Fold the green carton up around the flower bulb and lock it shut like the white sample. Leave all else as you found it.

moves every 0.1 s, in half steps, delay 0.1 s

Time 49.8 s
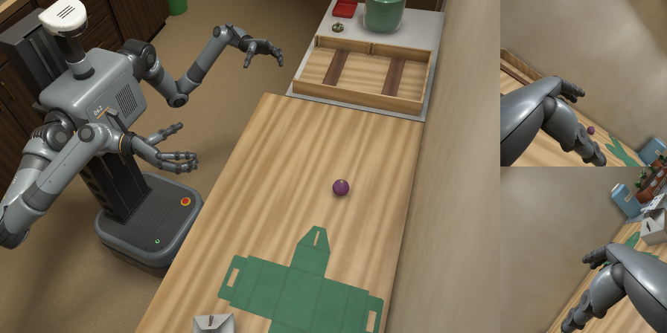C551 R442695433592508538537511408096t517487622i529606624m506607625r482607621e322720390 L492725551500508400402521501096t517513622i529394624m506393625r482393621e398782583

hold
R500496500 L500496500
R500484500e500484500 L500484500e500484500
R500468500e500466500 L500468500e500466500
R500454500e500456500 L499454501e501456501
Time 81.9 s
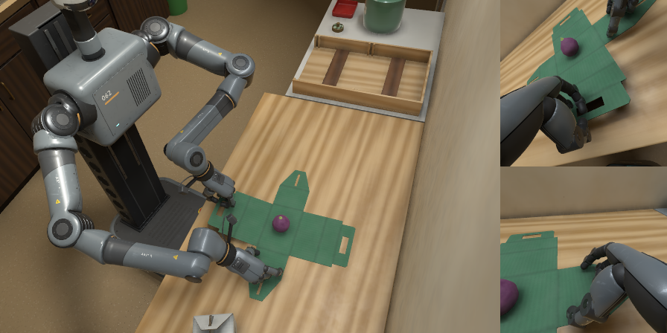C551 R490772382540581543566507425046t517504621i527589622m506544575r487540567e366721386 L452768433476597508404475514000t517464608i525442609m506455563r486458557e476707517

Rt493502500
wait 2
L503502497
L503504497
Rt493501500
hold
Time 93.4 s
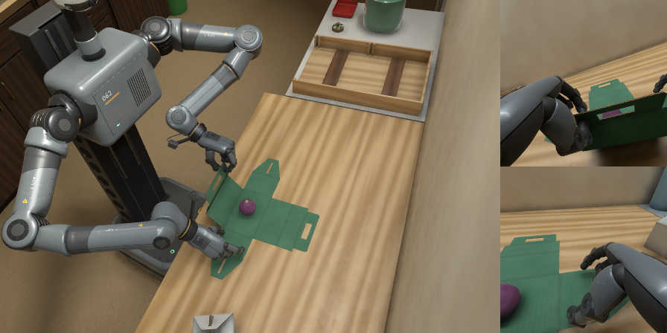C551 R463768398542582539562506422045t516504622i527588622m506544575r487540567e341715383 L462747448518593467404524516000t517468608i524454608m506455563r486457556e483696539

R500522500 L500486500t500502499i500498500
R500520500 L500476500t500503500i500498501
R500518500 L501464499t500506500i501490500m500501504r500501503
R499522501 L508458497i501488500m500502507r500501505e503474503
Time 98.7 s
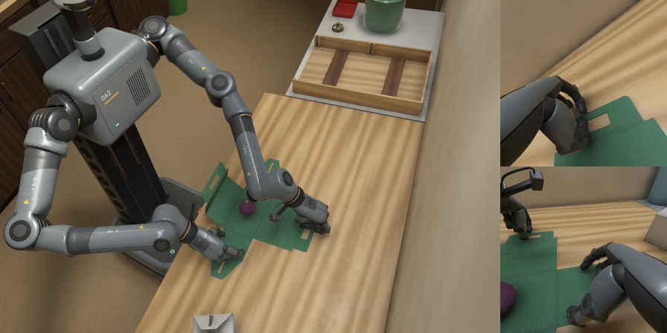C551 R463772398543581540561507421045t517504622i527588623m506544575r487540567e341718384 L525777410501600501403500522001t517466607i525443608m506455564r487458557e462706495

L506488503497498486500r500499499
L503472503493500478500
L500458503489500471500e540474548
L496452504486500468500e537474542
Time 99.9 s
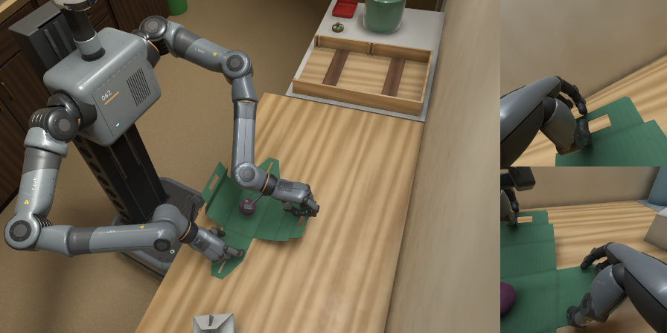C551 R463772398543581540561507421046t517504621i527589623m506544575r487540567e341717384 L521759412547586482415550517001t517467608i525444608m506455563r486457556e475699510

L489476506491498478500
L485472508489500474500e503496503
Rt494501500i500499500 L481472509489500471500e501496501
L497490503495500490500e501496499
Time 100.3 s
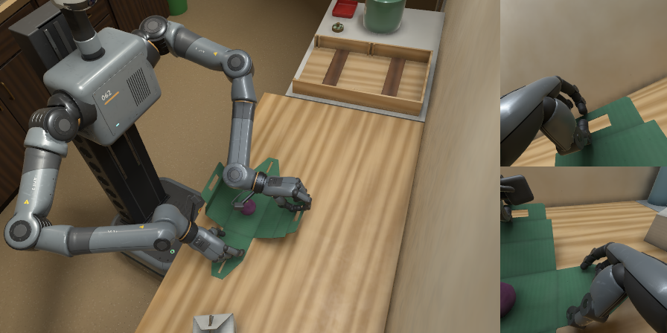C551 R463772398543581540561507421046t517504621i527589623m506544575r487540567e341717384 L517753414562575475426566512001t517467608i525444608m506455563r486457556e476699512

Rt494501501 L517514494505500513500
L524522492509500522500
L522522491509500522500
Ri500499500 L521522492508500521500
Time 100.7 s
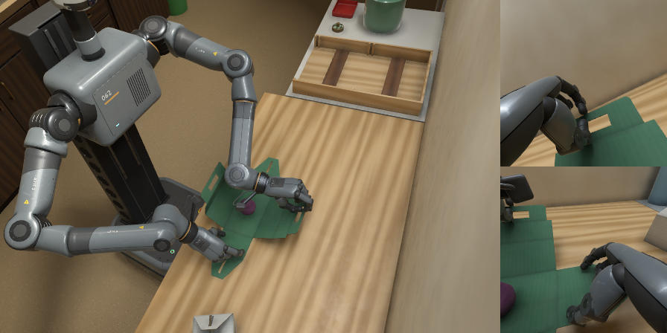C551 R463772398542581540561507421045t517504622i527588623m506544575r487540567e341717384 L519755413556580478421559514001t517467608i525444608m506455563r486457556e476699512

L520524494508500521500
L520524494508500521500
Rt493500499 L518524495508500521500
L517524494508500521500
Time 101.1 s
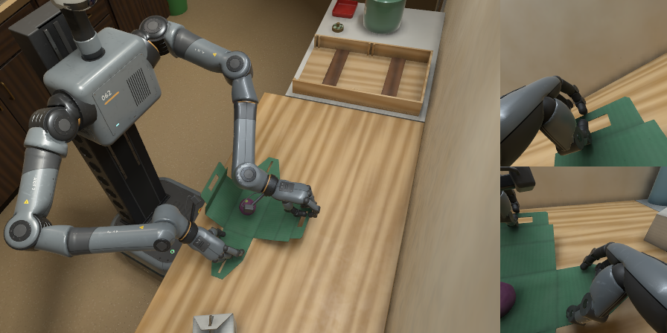C551 R463772398542581540561507421045t517505622i527588623m506544575r487540567e341717384 L522761412543589483413545518001t517467608i525444608m506455563r486457556e475700510

Rt493501499i500501500 L517526494508500521500
L518532495511498524500e488500478
L518536495512498525500
L513524495506500517500
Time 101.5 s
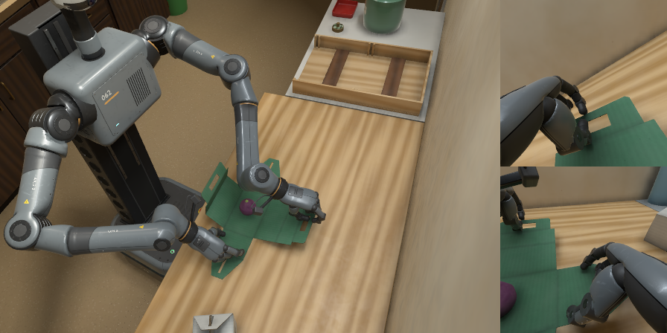C551 R463772398542581540561507421045t517505622i527588623m506544575r487540567e341717384 L524767411527596490406529520001t517467608i525444608m506455563r486457556e473700507

hold
Rt493501499
hold
Lt502488494i499509495
Rt493502500 Lt501496498i500503498
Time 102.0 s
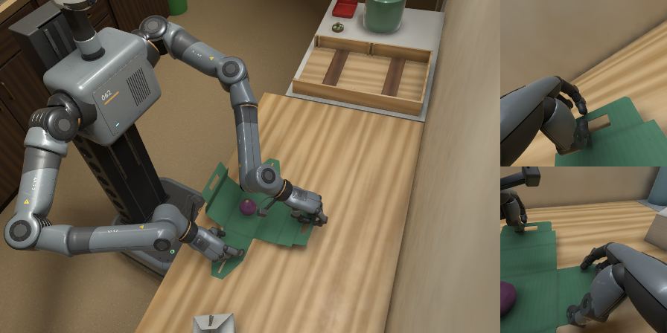C551 R463772398542581540561507421045t517505621i527589623m506544575r487540567e341718384 L524769411523597492405524520001t517467608i525444608m506455563r486457556e471701505

L506500500t500501500i500499500
L506498500t500502500
Ri500499500 L506498503502500504500t500502500i500497500
L506502508504500517500t500502500i500497500
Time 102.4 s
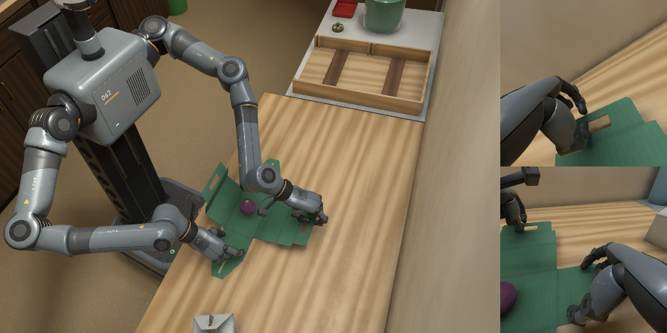C551 R463772398542581540561507421044t517505622i527589623m506544575r487540567e341717384 L525768411523597492405524520003t517468608i525443608m506455563r486457556e472701505

L509506517504502528500t500505501i501493500m500500502r500501502
L511506521504504534500t500510500i501489500m500501505r500501505
Rt493502499 L511506521506502535500t500513501i501485501m500502507r500502506
L509510517503502532500t500511500i501487501m500501507r500502506
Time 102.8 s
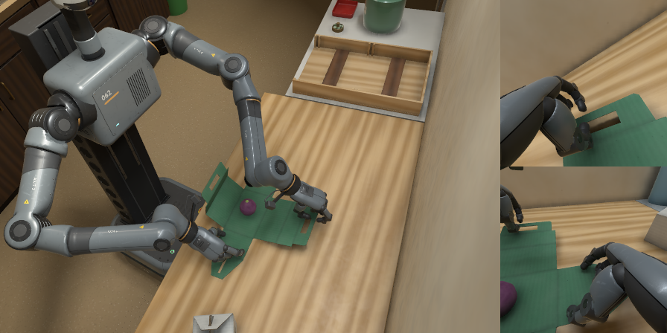C551 R463772398542581540561507421044t517505622i527588623m506544575r487540567e341717384 L526769415505600495403507522012t517474608i526436608m506455566r487458559e473699507

L508518515503500530500t501507500m500500506r500501505
L509522519503498527500t501503499
L506520517503500527500r500500502
L503520514502500524500m500500501
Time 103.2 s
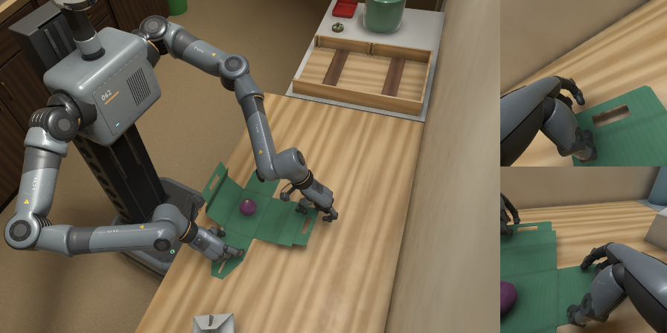C551 R463772398542581540561507421044t517505621i527588623m506544575r487540567e341717384 L527771419483598497404484522029t517485608i527423609m506456574r487460565e473700506

L499520510501500520500r500500501
Rt494503500 L500514506500498511500
hold
L501502499
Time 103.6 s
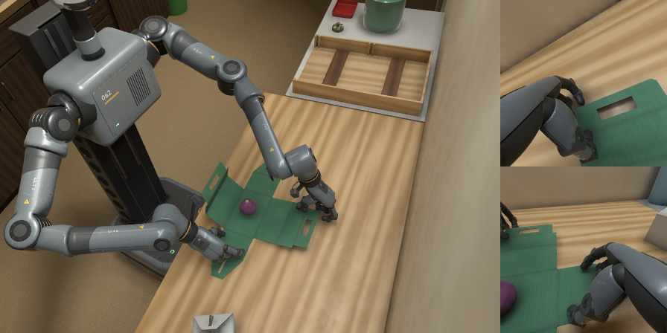C551 R463772398542581540561507421044t517506621i527588623m506544575r487540567e341717384 L526774421469595498407470521029t517485608i527423609m506456575r487460567e470701504

hold
hold
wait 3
L504502498
Ri500499499
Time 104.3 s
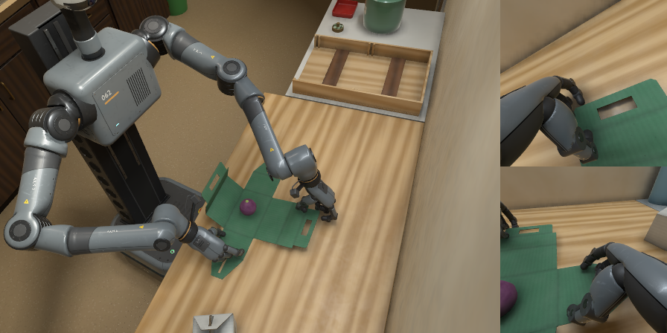C551 R463772398542581540561507421043t517506622i527588623m506544575r487540567e341717384 L526774422469595498407470521029t517485608i527423609m506456575r487460567e471701504

Rt494503499
hold
Ri500501500
Ri500501501 L499506499t500495500i500505500
L490508502
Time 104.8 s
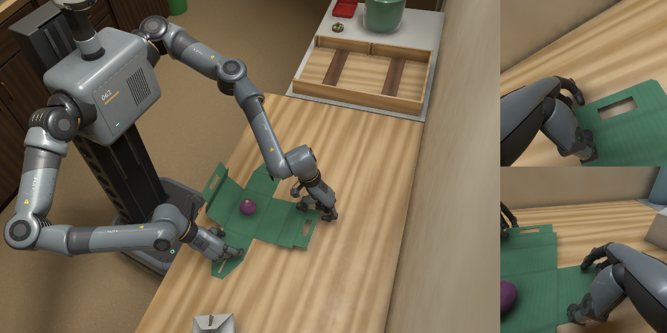C551 R463772398542581540561507421043t517507622i527588622m506544575r487540567e341717384 L526774422469595498407471521029t517485608i527423609m506456575r487460567e470701504

L486508506501500501500i500505500e515492522
L483506509503500503500t500497500i500505500
Rt493503500 L485496505502500504500i500505500
L490484502499500504500t500498500i500505500
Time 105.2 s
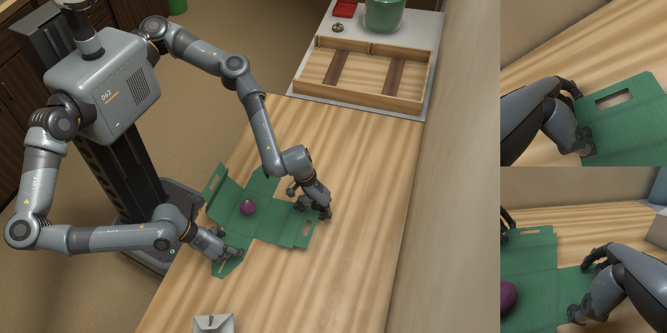C551 R463772398542581540561507421043t517507622i527588623m506544575r487540567e341717384 L522775423468595499407469520020t518479608i526430609m506456575r487460567e473700507

L494472503496500502500t500497500i500505500
Rt494504499 L494466503494500497500t500497500i500505500
Ri500501500 L494464503493498496500t500496500i500505500
L493464502493498496500t500496500i500505500
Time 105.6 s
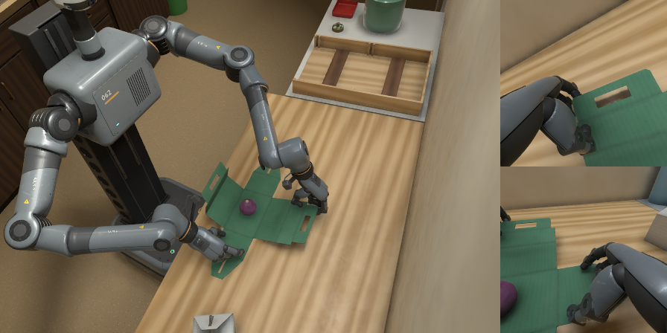C551 R463772398542581540561507421043t517506622i527588623m506544575r487540567e341717384 L520768424469595495407471521013t518476608i525436609m506456575r487460567e477697514

L489462503494500495500t500496500i500505500
L482458508493500490500t500496500i500500499
Rt494504500 L474456511491498489500t499496500e516472553
L472456512490498488500i500498500
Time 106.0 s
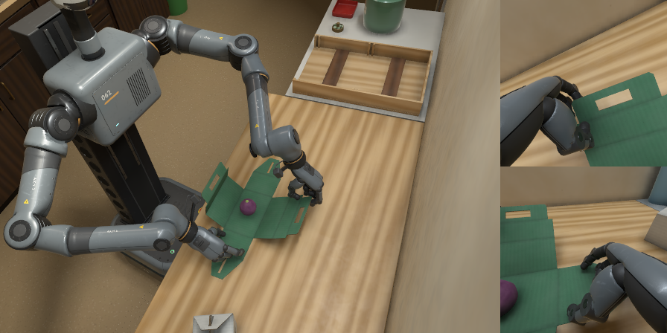C551 R463772398542581540561507421043t517507622i527589623m506544575r487540567e341717384 L517759426475596489405478522007t518471608i525439609m506456575r487460567e481694522

L471462511490500488500t500497499
L469472513491500489500t500496500
L468480514491500489500t500496500
Ri500499500 L467482513490500488500t500497500
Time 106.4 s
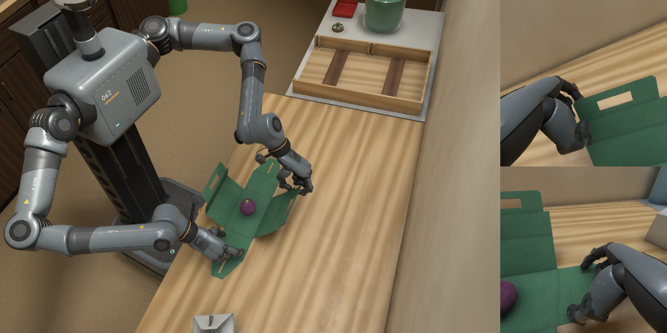C551 R463772398542581540561507421043t517506622i527589623m506544575r487540567e341717384 L510751429484597481403489523003t517467608i525437609m506456575r487460567e483689533

Rt494505500 L475488510493500490500t500497500
L489496503
L500502497500500500500t500497500
Lt500497500
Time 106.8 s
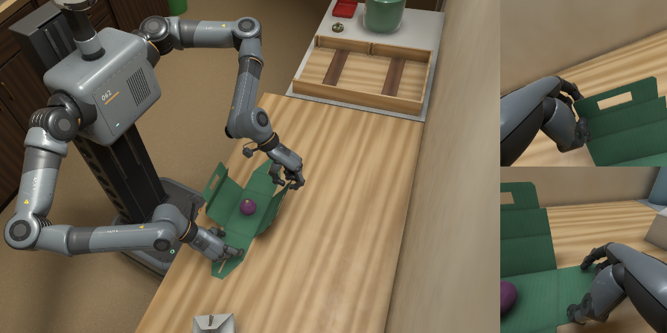C551 R463772398542581540561507421043t517506622i527588623m506544575r487540567e341717384 L506748431490597476403495523000t517464608i525437609m506456575r487460567e484689539

Lt500497500
Lt500497500
Ri500501500 Lt500497500
Rt494506500 Lt500501499i500502499
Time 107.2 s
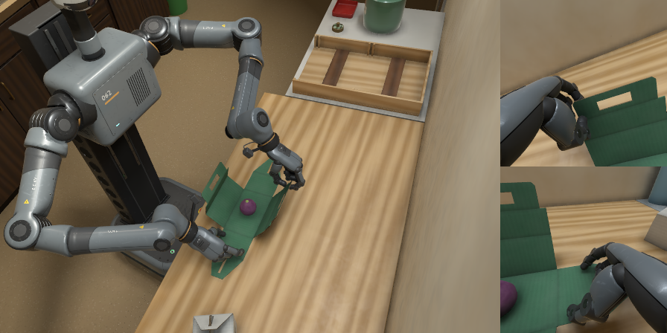C551 R463772398542581540561507421043t517506622i527588623m506544575r487540567e341717384 L506748431490597476403495523000t517460608i525437609m506456575r487460567e484689538

Lt501499498i500505498m500500499r500500499
Lt501496496i499508496m500500497r500500497
Lt501493496i499508496
Lm500500497r500500497
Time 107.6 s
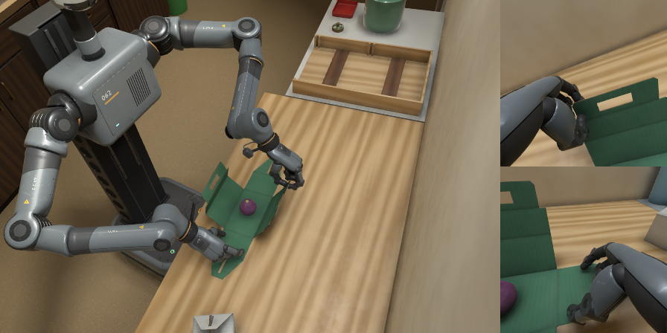C551 R463772398542581540561507421043t517506622i527588623m506544575r487540567e341717384 L506748431490597476403495523000t518459606i525441608m506456573r487460565e484689538

Lt501494497m500500497r500500497
Lt501493497i499505498m500500497r500500497
Lm500500497r500500497
Li499506497m500500497r500500497
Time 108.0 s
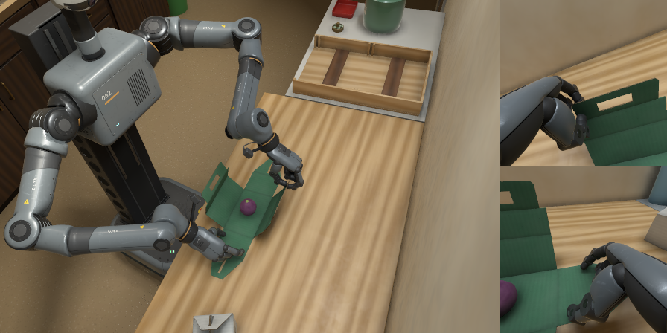C551 R463772398542581540561507421043t517506622i527588623m506544575r487540567e341717384 L506748431489597476403495523000t518458606i525443607m506456569r487460561e484689538

Lt501493497m500500497
Rt494507500 Li499507497m500500497r500499498
hold
hold
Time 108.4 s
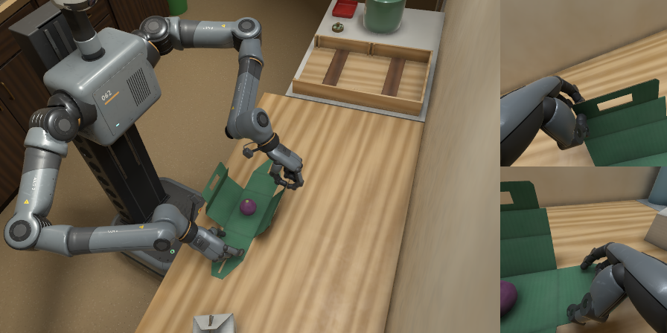C551 R463772398542581540561507421043t517507622i527588623m506544575r487540567e341717384 L506748431489597476403495523000t518457607i525443608m506456565r487459558e484689538

L499504499501500501500t501492496m500499498r500499499
L482510505505502510500
L465516509508502521500e500492503
L458526510512500528500
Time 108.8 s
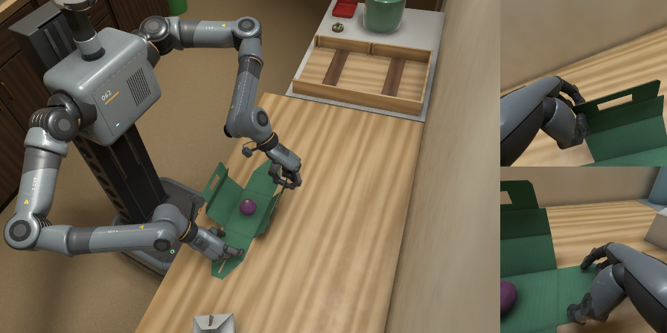C551 R463772398542581540561507421043t517507622i527589623m506544575r487540567e341717384 L503748432485596478403490523000t517456606i525443608m506455563r487458557e484689538

L461536510514500532500
L469542507514502532500
L473546505514502532500
Rt494506499 L482544502513502533500
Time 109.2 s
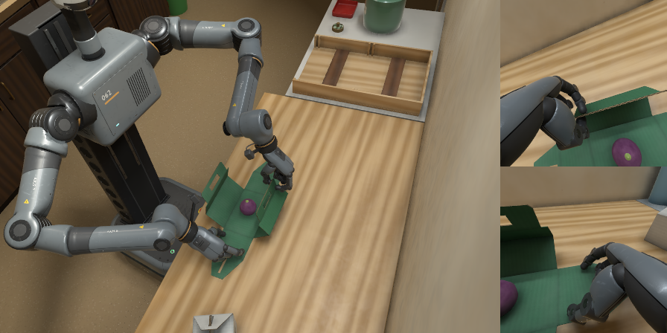C551 R463772398542581540561507421043t517507622i527589623m506544575r487540567e341717384 L496754435465593487407468520000t516459608i525442608m506455563r487458557e484689537

L487538499513502533500t503490494r500499499
L491528498514502532500
Ri500499500 L494518497512502528500
L491508498503500508500e500494494
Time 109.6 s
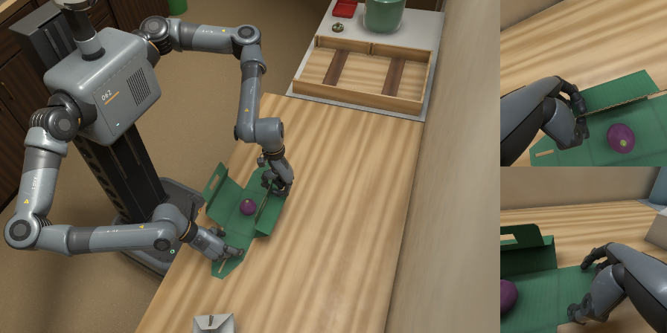C551 R463772398542581540561507421043t517507622i527589623m506544575r487540567e341717384 L493760436445584496417447516000t516459608i525442608m506455563r486457556e483692532

L483500501494500483500
L469492507489502471500
Rt495506500 L459488512486502468500
L454488515487500467500
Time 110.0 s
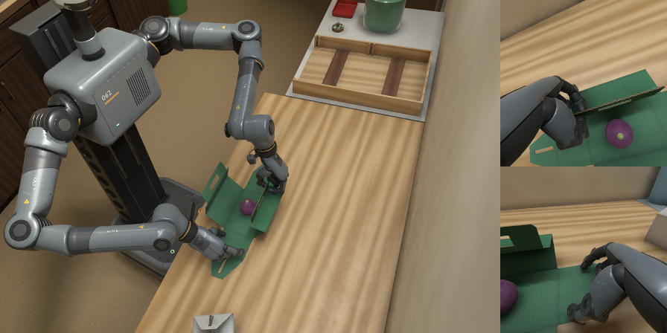C551 R463772398542581540561507421042t517507622i527588623m506544575r487540567e341717384 L489758438456590491411458519000t516457607i525442608m506455563r486457556e483690536

L450490516487500467500
L452494513489500471500
Rt495507500 L459498512489502476500
L468500508492502485500
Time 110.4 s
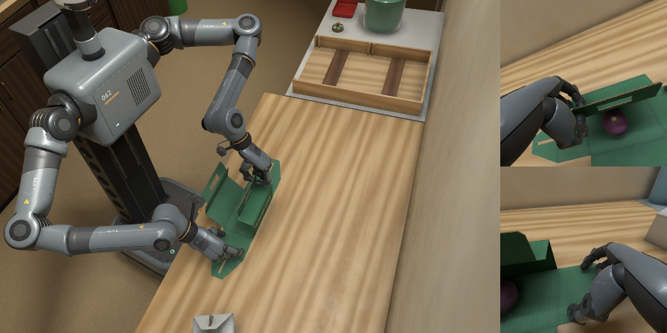C551 R463772398542581540561507421042t517507622i527588623m506544575r487540567e341717384 L480755441478596482404483522000t516456606i525443608m506455563r486457556e484689543

L476502505
L493498499
L511490491503500508500
L540478480506500514500e502474486
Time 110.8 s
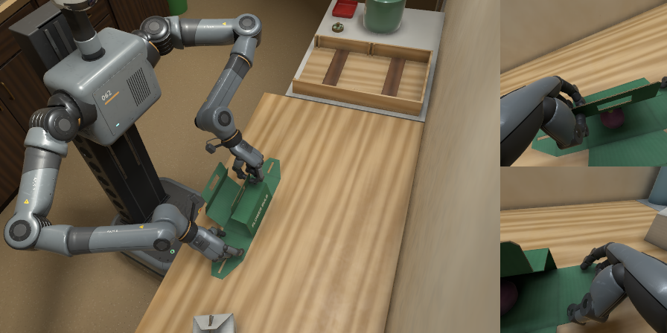C551 R463772398542581540561507421042t517507622i527588623m506544575r487540567e341717384 L477754443482596480403487523000t517456606i525443608m506455563r486457556e484690545

Re499508504 L567470469506502517500e502468480
L581476463506502520500
L581488466508500521500
L551496477
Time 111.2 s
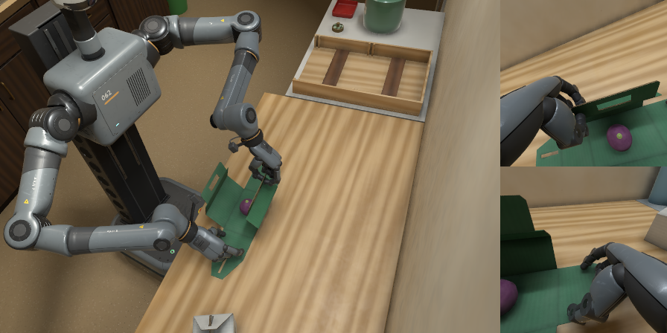C551 R463772398542581540561507421042t517507622i527588623m506544575r487540567e341717384 L490749436470594485406473522000t517456606i525443608m506455563r486457556e484685541

L519498491502500504500
Rt495508500i500501500
hold
hold
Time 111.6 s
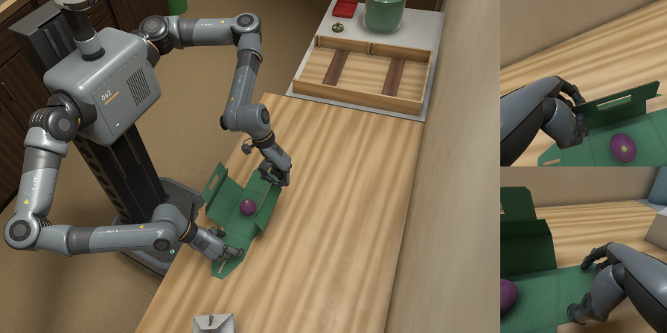C551 R463772398542581540561507421042t517507622i527588623m506544575r487540567e341717384 L494748435466593486407469521000t517456606i525443608m506455563r486457556e484685538

Lt503493496i499508496
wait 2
Lt502495497i499506497
L503502497t501498499i500502499
L503500497t500501500i500499500
L503498497
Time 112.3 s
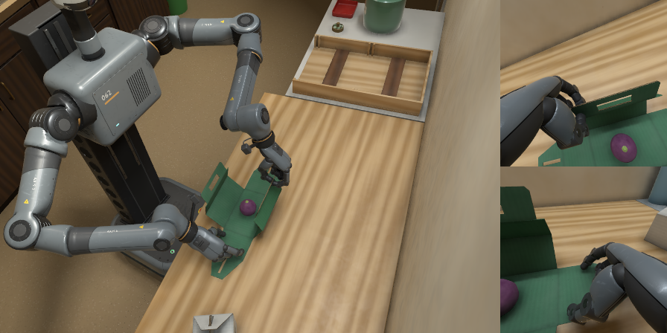C551 R463772398542581540561507421042t517507622i527588623m506544575r487540567e341717384 L494748435466593486407470521000t517456606i525443608m506455563r486457556e484685538

L503492497t500502500i500498500
L501482499500500497500t500503500i500498500
L500472500497500489500t500508500i501494500m500500502r500501502
L496464502494502480500t500515502i501489500m500500506r500501505
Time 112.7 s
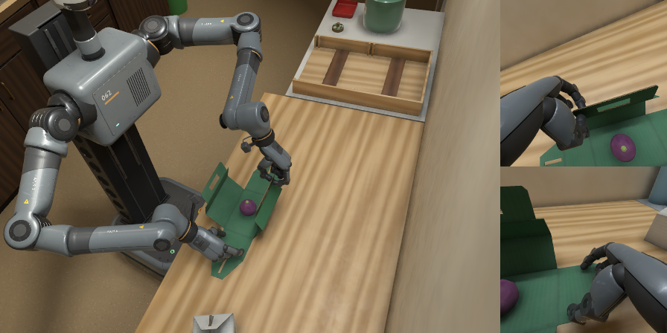C551 R463772398542581540561507421042t517507622i527588623m506544575r487540567e341717384 L494745435467593486407471521000t517458606i525440609m506455563r486457556e484684538

L476460505492506473500t500518501i501485500m500502507r500501505
L454462512495508471500t500515501i501487500m500501507r500501505e500478524
L437470518496510472500t500511501i501493500m500500506r500501505e498476520
L433476520496510472500t500506500i500499500r500501505
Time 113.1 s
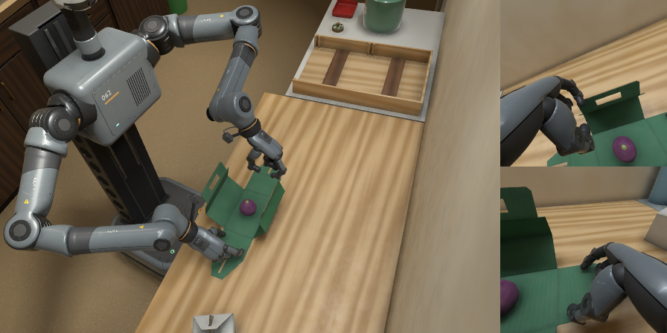C551 R463772398542581540561507421042t517507622i527588623m506544575r487540567e341717384 L489737437484597481404489526019t517477607i527425609m506457570r487459562e484680543

L432482521496510472500i500502500
L433486520496512472500m500500501
L441492517496512472500
L454496512496510475500
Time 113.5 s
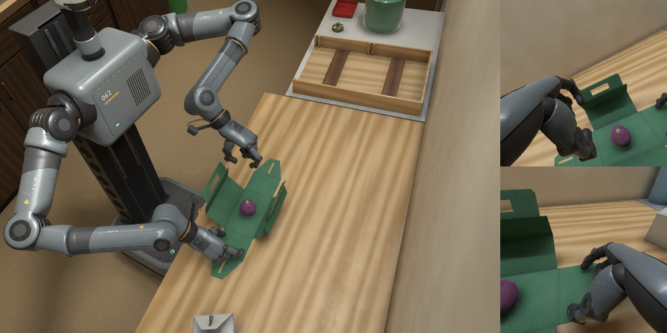C551 R463772398542581541561507421042t517507622i527589623m506544575r487540567e341717384 L475732442504597478407512534026t517482607i527425609m506456574r487460566e484679545

L476500505498506485500
hold
hold
hold
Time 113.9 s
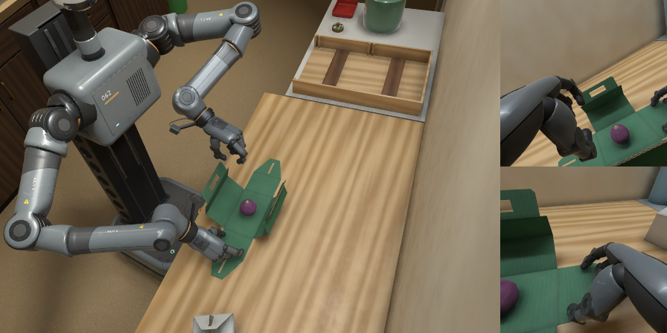C551 R463772398542581540561507421042t517507622i527588623m506544575r487540567e341717384 L468731444515596475411524538025t517482607i527425609m506456575r487460566e484680544

L503502497
Lt500504505i501493504m500499505r500500501
Lt500517512i502475506m500490521r500498515
Lt499533511i504462502m500455539r499474541
